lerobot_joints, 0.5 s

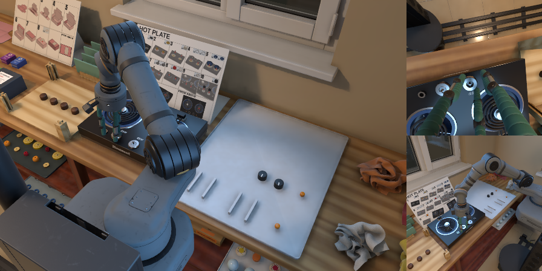R joints -5 -54 53 86 0 44 9, 414 417 88, -7 12 -99, -49 86 14, 45. Torso joints 830. Base. Camera -228 -316 982, 62 35 -70, 50 -87 1
{"j1.pos": -4.8, "j2.pos": -54.4, "j3.pos": 52.8, "j4.pos": 86.2, "j5.pos": 0.2, "j6.pos": 44.1, "j7.pos": 8.9, "grip.pos": 35, "t1.pos": 830.4, "forward.pos": 0.0, "left.pos": 0.0, "turn_left.pos": 0.0}

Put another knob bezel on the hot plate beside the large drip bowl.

{"j1.pos": -4.6, "j2.pos": -54.7, "j3.pos": 54.2, "j4.pos": 86.2, "j5.pos": 1.0, "j6.pos": 42.4, "j7.pos": 9.0, "grip.pos": 29, "t1.pos": 830.5, "forward.pos": 0.0, "left.pos": 0.1, "turn_left.pos": 0.0}
